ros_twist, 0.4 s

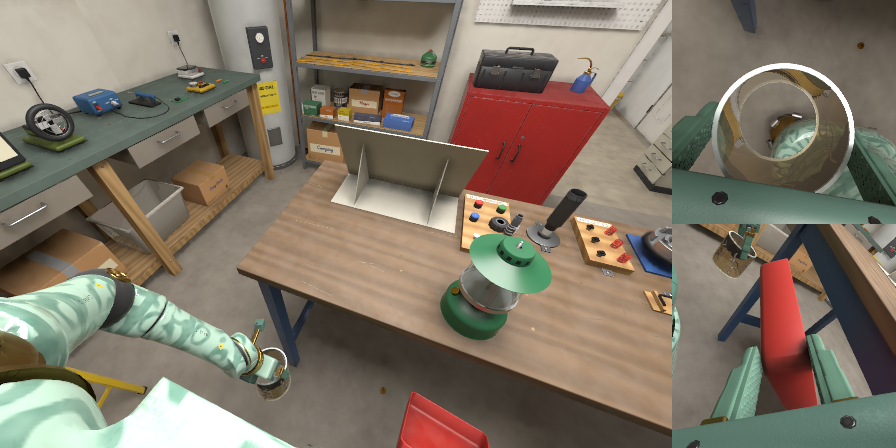R 182 -217 818, 45 83 -32, 65 -7 75, 39. L 274 298 640, 21 -7 -97, 0 -100 7, 103. Base. Head 21 45. Camera 118 30 1454, 66 26 -70, 37 -93 0

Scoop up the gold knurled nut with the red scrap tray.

right_twist: {linear: {x: 0.016, y: -0.066, z: -0.200}, angular: {x: -0.04, y: 1.19, z: -0.94}}
right_gripper: {position: 0.026}
left_twist: {linear: {x: 0.000, y: 0.000, z: 0.000}, angular: {x: 0.00, y: 0.00, z: 0.00}}
left_gripper: {position: 0.094}
cmd_vel: {linear: {x: 0.000, y: 0.000}, angular: {z: 0.000}}
head: {pan: 0.00, tilt: 0.00}
